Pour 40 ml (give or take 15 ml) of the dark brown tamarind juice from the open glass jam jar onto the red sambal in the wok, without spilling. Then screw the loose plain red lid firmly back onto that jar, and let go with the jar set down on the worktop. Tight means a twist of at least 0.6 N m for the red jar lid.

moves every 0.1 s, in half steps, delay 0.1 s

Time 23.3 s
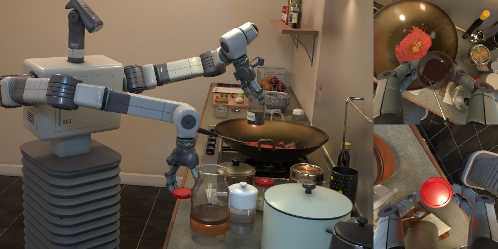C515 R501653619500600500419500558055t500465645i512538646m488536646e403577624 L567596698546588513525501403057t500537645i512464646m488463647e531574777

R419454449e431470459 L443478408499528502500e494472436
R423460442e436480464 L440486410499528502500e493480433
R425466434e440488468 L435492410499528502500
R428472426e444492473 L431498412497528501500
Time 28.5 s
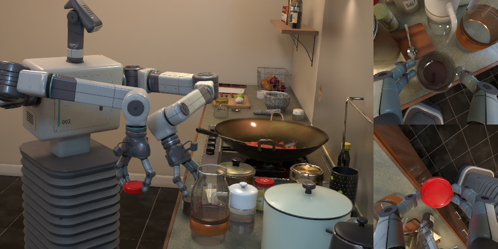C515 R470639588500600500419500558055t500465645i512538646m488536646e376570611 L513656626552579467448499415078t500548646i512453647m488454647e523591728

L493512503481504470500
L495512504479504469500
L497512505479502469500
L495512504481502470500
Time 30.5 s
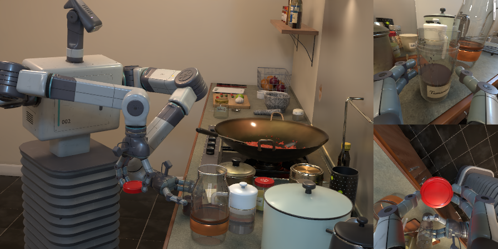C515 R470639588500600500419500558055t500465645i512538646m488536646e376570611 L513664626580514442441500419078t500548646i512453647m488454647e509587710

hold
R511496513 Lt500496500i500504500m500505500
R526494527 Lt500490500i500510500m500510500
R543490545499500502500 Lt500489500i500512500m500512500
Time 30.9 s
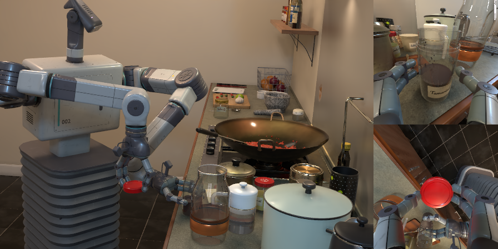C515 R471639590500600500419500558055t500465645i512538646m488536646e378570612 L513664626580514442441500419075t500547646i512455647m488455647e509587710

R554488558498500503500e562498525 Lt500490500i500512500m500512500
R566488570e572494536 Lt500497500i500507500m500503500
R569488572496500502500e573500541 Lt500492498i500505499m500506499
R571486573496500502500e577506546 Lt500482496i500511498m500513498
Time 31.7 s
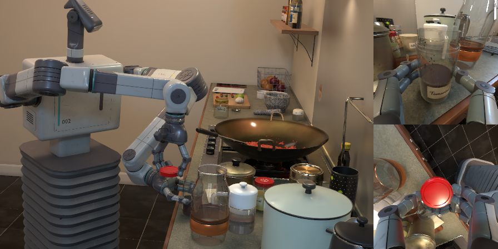C515 R499636617496600498419498558055t500465645i512538646m488536646e407571630 L513664626580514442441500419058t500538645i512464646m488463646e509587710

R570514542e586546582
R554518530
R537514520
R515506509
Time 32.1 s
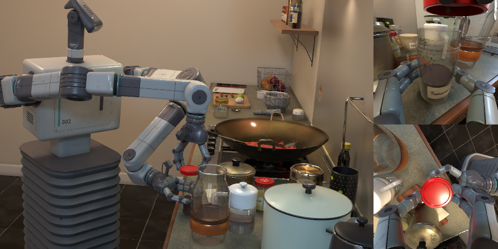C515 R512639625495600497419497558055t500465645i512538646m488536646e419578642 L513664626580514442441500419058t500538645i512464646m488463646e509587710

L497498501
R496496500
R495496501
hold
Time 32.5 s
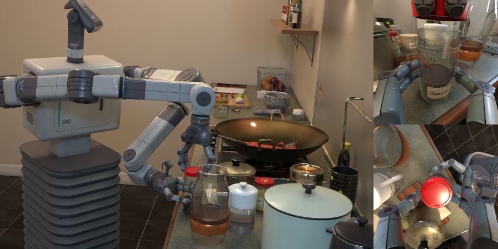C515 R514640626495600497419498558055t500465645i512538646m488536646e422580647 L513664626580514442442500419058t500538645i512464646m488463646e509587710

hold
hold
hold
hold
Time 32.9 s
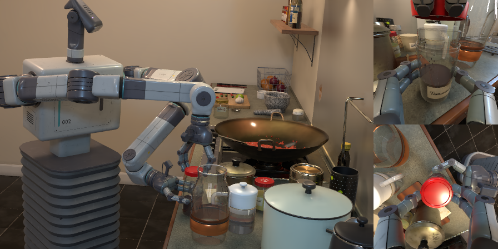C515 R514640626495600497419498558055t500465645i512538646m488536646e422580646 L513664626580514442441500419058t500538645i512464646m488463646e509587710

R490496501
hold
hold
R495498501
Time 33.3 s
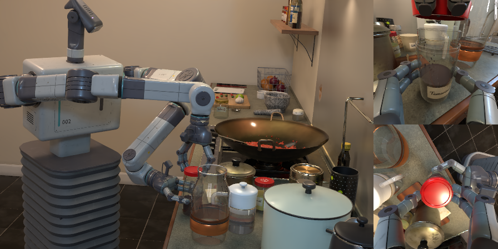C515 R514639626495600497419498558055t500465645i512538646m488536646e421579645 L513664626580514442441500419058t500538645i512464646m488463646e509587710

hold
R495498501498500496500
R492502505493500489500
R487506506487500483500
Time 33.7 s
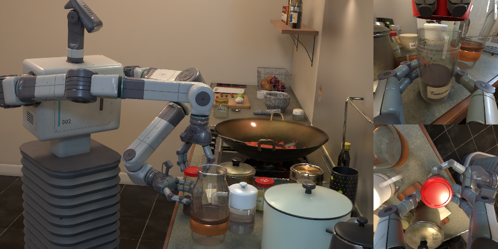C515 R514640626496600496419499558055t500465645i512538646m488536646e420579644 L513664626580514442441500419058t500538645i512464646m488463646e509587710

R487510506489500487500e465478465
R493508503497500493500e492492493
R502506501e506506506
R505502496e514516508
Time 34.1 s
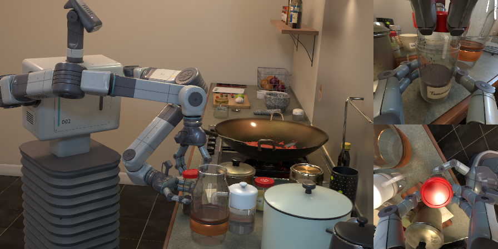C515 R513642626505599490419510558055t500465645i512538646m488536646e414574637 L513664626580514442441500419058t500538645i512464646m488463646e509587710

R504500498502500504500
R501504498506500506500
R499504497507500509500
R498504499505500510500
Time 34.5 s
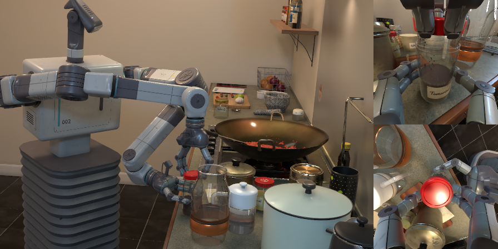C515 R514643626502600492419507558055t500465645i512538646m488536646e416576639 L513664626580514442441500419058t500538645i512464646m488463646e509587710

R497504501507500509500
R496504502506500506500
R495502501502500504500
R495500501
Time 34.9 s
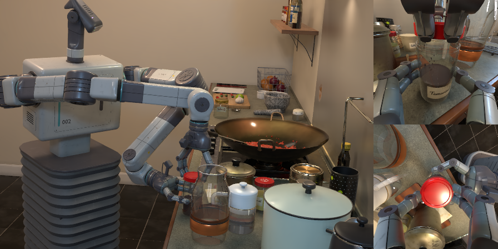C515 R514644626496600497419498558055t500465645i512538646m488536646e420581644 L513664626580514442441500419058t500538645i512464646m488463646e509587710

hold
R495500501500500500500
hold
hold
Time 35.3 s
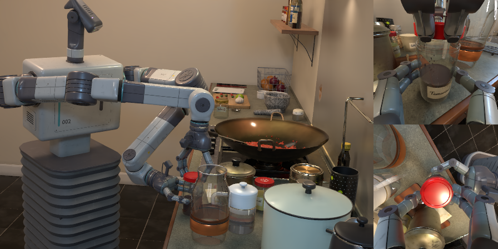C515 R514644626495600497419498558055t500465645i512538646m488536646e421581645 L513664626580514442441500419058t500538645i512464646m488463646e509587710

R495500501500520500500
R495500501500542500500
R496500500500562500500
R494500499500576500500e514506520
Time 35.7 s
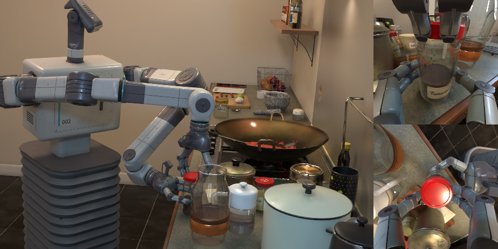C515 R514644626495600498432498573055t500465645i512538646m488536646e422582646 L513664626580514442441500419058t500538645i512464646m488463646e509587710

R494500499500586500500
R493500500500588500500
R493502500500588500500
R491500499500586500500e501498503
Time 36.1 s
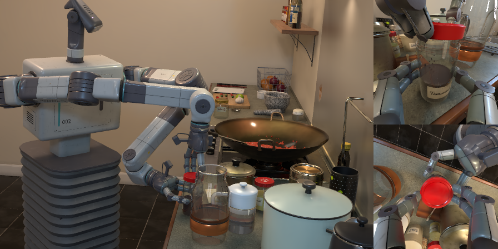C515 R514645625494600502487498599055t500465645i512538646m488536646e422582647 L513664626580514442441500419058t500538645i512464646m488463646e509587710

R493500500500586500500
R493500500500590500500
R492500502500588500500
R492500502500586500500e491490492
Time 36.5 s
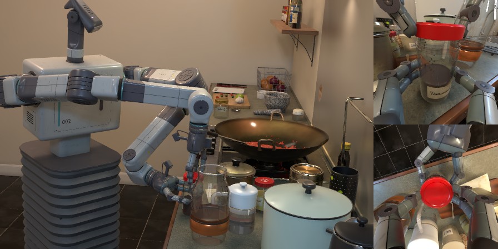C515 R513645625496600504540498592055t500465645i512538646m488536646e421580646 L513664626580514442441500419058t500538645i512464646m488463646e509587710

R492500502500586500500
R492500502500588500500
R492500502500588500500e490486494
R492500502500588500500
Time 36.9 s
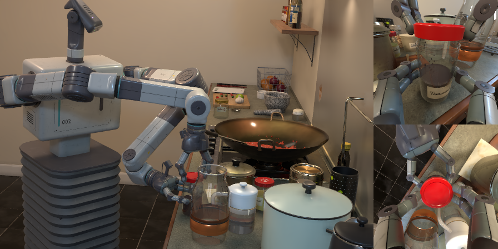C515 R513645625500600506590498543055t500465645i512538646m488536646e418575642 L513664626580514442441500419058t500538645i512464646m488463646e509587710

R492500505500586500500
R492500505500584500500
R495500504500586500500
R495502504500588500500e494496494
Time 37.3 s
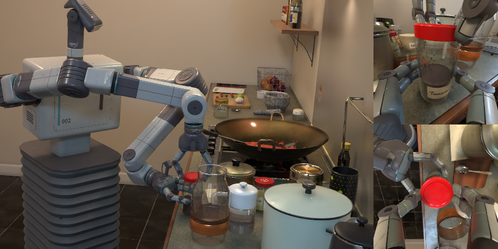C515 R512645626503600505598498482055t500465645i512538646m488536646e416572641 L513664626580514442441500419058t500538645i512464646m488463646e509587710

R494500506500586500500
R495500504500588500500
R497500505500586500500e499500502
R497500505500586500500
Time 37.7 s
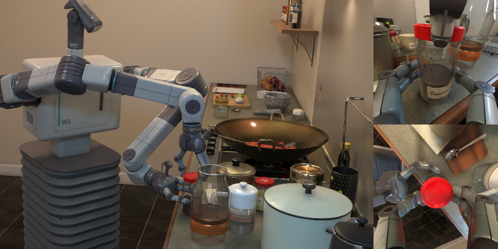C515 R512645626505600502574498433055t500465645i512538646m488536646e415570640 L513664626580514442441500419058t500538645i512464646m488463646e509587710

R497500505500586500500
R497500505500586500500e504510498
R500500504500588500500
R498500503500584500500
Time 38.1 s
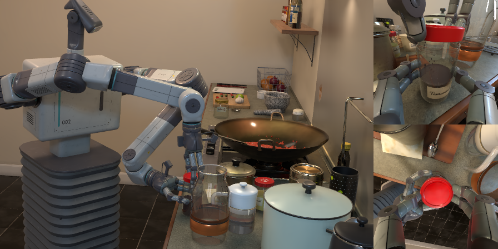C515 R512645626506600499520498402055t500465645i512538646m488536646e414569640 L513664626580514442441500419058t500538645i512464646m488463646e509587710

R498500503500580500500e509512505
R498500503500574500500
R499500502500566500500
R499500502500558500500e510518506
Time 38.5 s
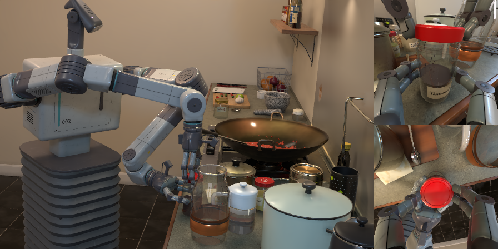C515 R513645627504600496464498407055t500465645i512538646m488536646e415570641 L513664626580514442441500419058t500538645i512464646m488463647e509587710

R499500502500544500500 Lt500476495i500520496m500522495
R498500499500532500500
R498500499500520500500
hold
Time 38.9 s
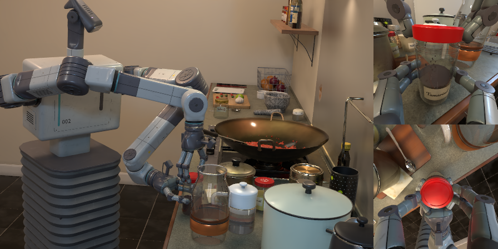C515 R513645627503600495437498422055t500465645i512537646m488536646e416571642 L513664626579514440440500420058t500537645i512463647m488462647e509587710

hold
Rt500518496i500484497m500485498 Lt500482497i500516497m500518496
Rt500506499i500494499m500495499 Lt500494499i500505499m500506499
Rt500499500i500501500m500501500 Lt500501500i500499500m500499500
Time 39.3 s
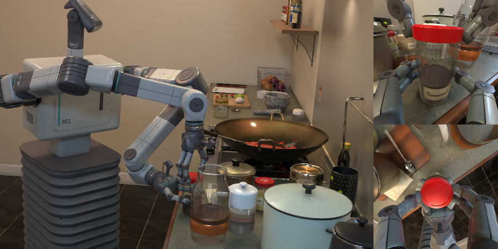C515 R513645627502600495435498424055t500465645i512538646m488537646e416571642 L513664626579514440439500420058t500537645i512463647m488462647e509586711

Rt500499500m500501500 Lt500501500i500499500m500499500
Rt500499500i500502500m500502500 Lt500502500i500498500m500498500
Rt500499500i500502500m500502500 Lt500502500i500498500m500498500
Rt500494500i500506500m500506500 Lt500506500i500494500m500495500
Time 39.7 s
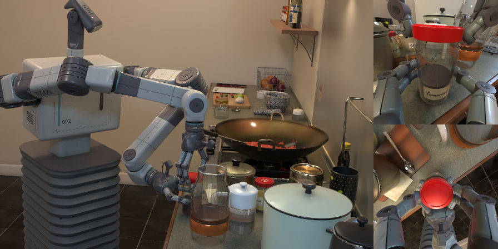C515 R513646627502600495434498425060t500462645i512539646m488538646e417571642 L513664626580514441441500419062t500540645i512461647m488460647e509587710

Rt500487500i500511500m500511500 Lt500511500i500488499m500490499
Rt500482500i500514500m500513500 Lt500513501i500487500m500488500
Rt500488500i500509500 Lm500491500
Rt500495500 Li500496500
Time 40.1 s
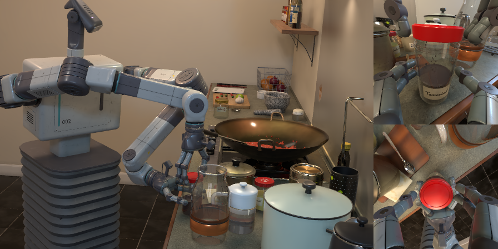C515 R513646627502600495434498425080t500451645i512548647m488548646e417571642 L513664626580514442441500419080t500549645i512451647m488452647e509587710

Rm500502500
hold
hold
hold
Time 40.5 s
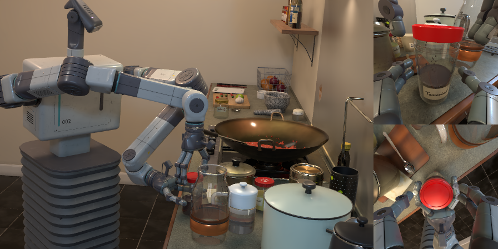C515 R513646627502600495434498425089t500446645i512552647m488553646e417571642 L513664626580514442441500419090t500554646i512447647m488447647e509587710

hold
R496494502 L496496502
R495480501 L488494509
R495462501 L474492520e486486489
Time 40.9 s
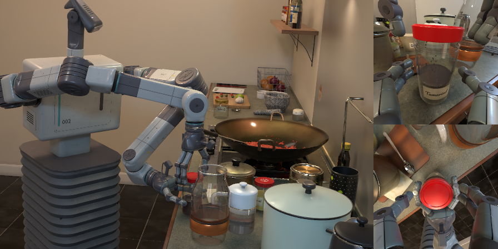C515 R513645627502600495434498425089t500446645i512552647m488553646e417571642 L513664626580514442441500419090t500554646i512447647m488447647e509587710

R487438499 L458490531e473476479
R476422497 L445488537e473478479
R463416496 L439488543e466478475
R455422497 L443486540e455470471
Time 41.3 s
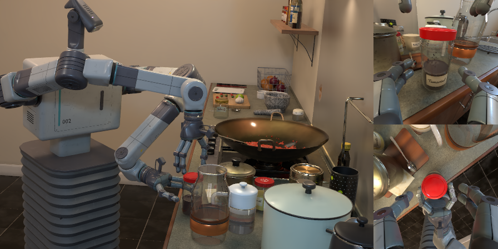C515 R511634626502600495434498425089t500446645i512552647m488553646e414565642 L505663632580514442441500419090t500554646i512447647m488447647e505583707

R458438496 L453490532e452470471
R470456496 L466492522
R484478500 L483496513
hold
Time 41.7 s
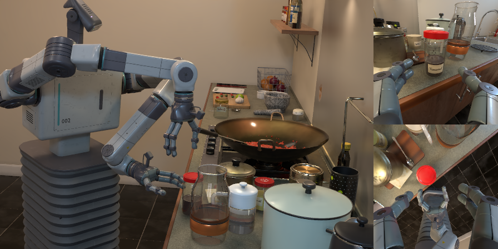C515 R503621625503600495434498425089t500446645i512553647m488553646e405555638 L495661639580514442441500419090t500554646i512447647m488447647e497577702

L501496503
hold
hold
hold
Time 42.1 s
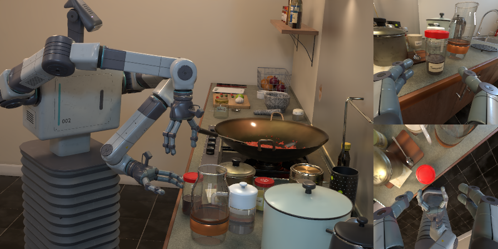C515 R503621625502600495434498425089t500446645i512553647m488553646e405555638 L495661639580514442441500419090t500554646i512447647m488447647e497577702

L496496500
R499496502
hold
hold
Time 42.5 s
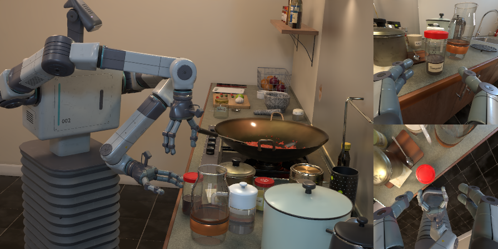C515 R503620625502600495434498425089t500446645i512553647m488553646e405555638 L495661639580514442441500419090t500554646i512447647m488447647e497577702

hold
hold
hold
hold
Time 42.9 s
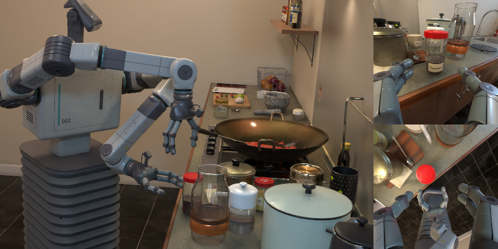C515 R503620625502600495434498425089t500446645i512553647m488553646e406555638 L495661639580514442441500419090t500554646i512447647m488447647e497577702

hold
hold
hold
hold
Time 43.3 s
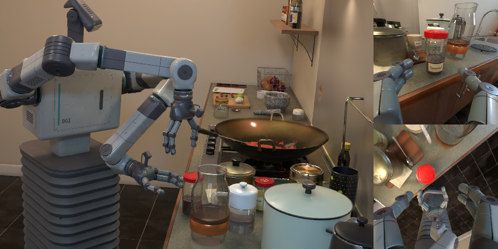C515 R503620625502600495434498425089t500446645i512553647m488553646e406555638 L495661639580514442441500419090t500554646i512447647m488447647e497577702

hold
hold
hold
hold
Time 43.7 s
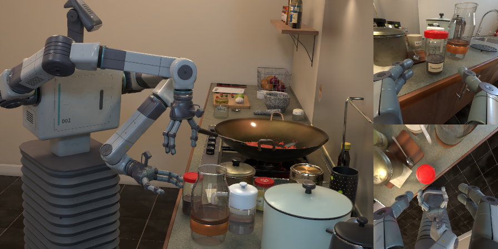C515 R503620625502600495434498425089t500446645i512553647m488553646e406555638 L495661639580514442441500419090t500554646i512447647m488447647e497577702

hold
hold
hold
hold
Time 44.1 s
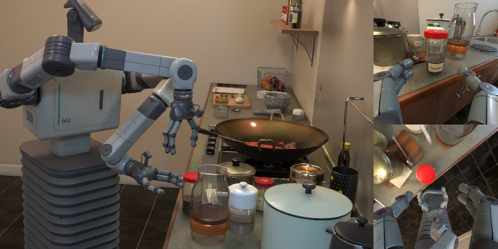C515 R503620625502600495434498425089t500446645i512553647m488553646e406555638 L495661639580514442441500419090t500554646i512447647m488447647e497577702

done
